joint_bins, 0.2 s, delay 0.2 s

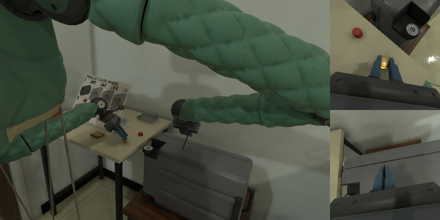R joints 29 71 -68 124 11 -58 -97, 611 -406 124, 64 -10 -77, -15 -99 0, 4. L joints 0 3 -23 107 30 -78 135, 599 -69 40, 21 -59 -78, -94 -33 0, 18. Torso joints 856. Base. Camera -261 -534 559, 90 27 -35, 31 -95 7

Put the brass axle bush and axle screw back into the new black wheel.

128 128 128 128 128 128 128 1 129 128 128 133 127 123 131 0 128 128 128 128
